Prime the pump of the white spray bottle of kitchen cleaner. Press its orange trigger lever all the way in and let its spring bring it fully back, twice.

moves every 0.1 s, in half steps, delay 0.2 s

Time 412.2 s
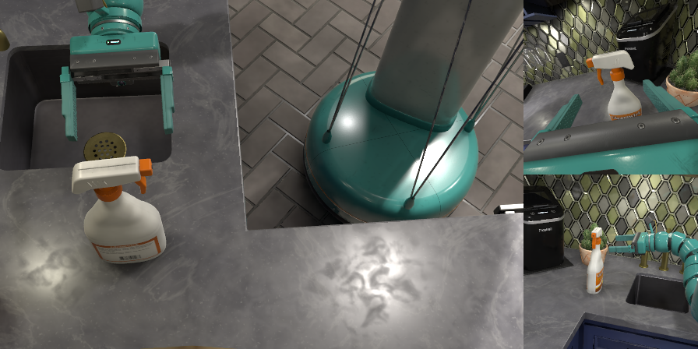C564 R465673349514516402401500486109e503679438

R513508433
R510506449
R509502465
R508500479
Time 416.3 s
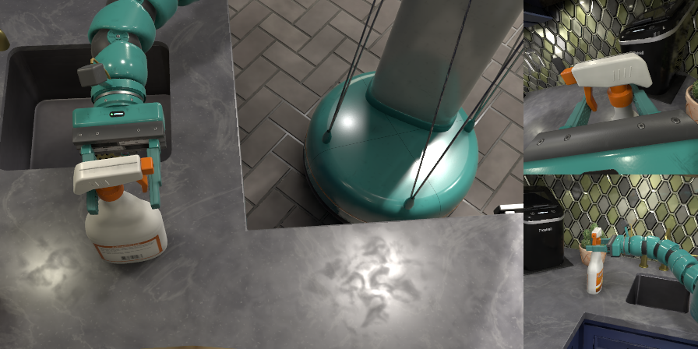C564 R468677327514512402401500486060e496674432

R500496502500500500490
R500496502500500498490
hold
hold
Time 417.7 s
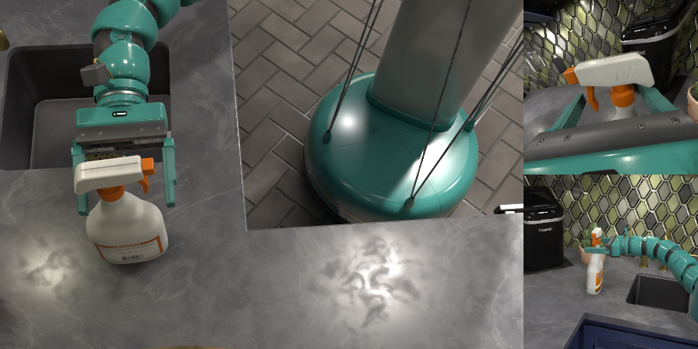C564 R469677327514512402401500486095e497674432

R499492544
R498488560
R490486577500500502500
R490488585
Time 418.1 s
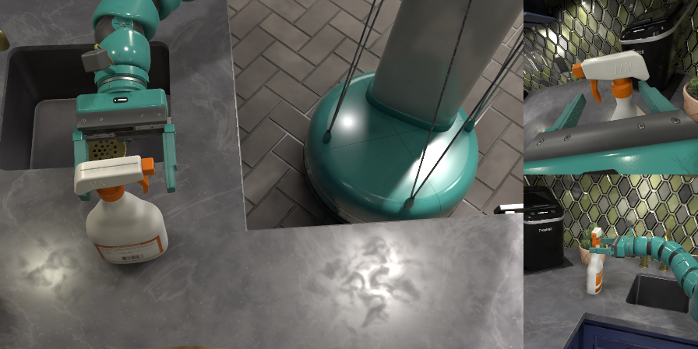C564 R468676334514512402401500486095e500676434

R492490576
R496490554
R502494528
R501496510
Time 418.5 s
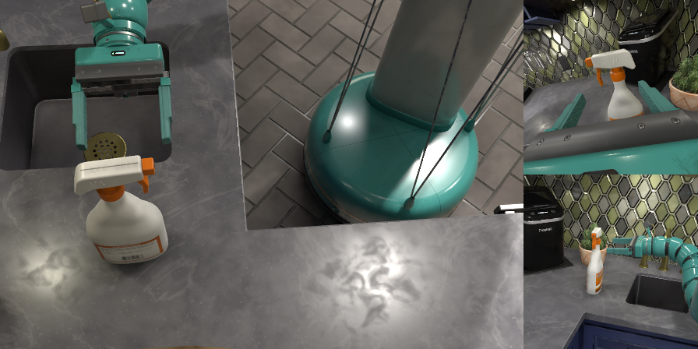C564 R466674350513512402401500487095e505681438

hold
hold
hold
hold
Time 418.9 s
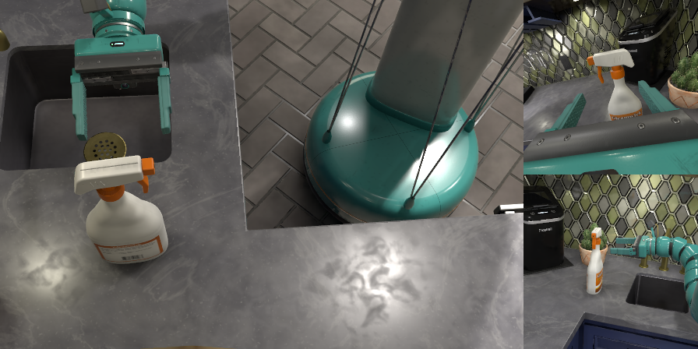C564 R465674352514512402401500486095e504681439

hold
hold
hold
hold
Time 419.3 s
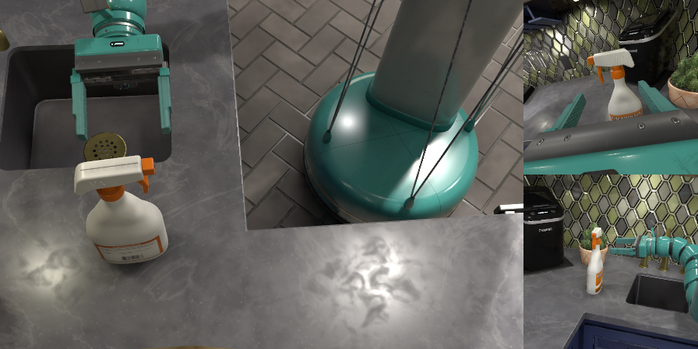C564 R465674352514512402401500486095e504681439

hold
hold
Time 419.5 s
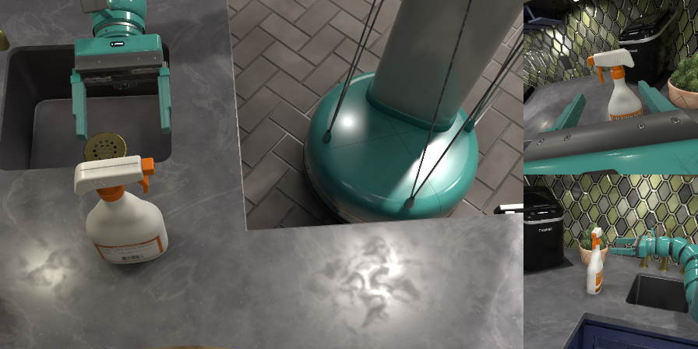C564 R465674352514512402401500486095e504681439

hold
hold
hold
hold
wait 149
done
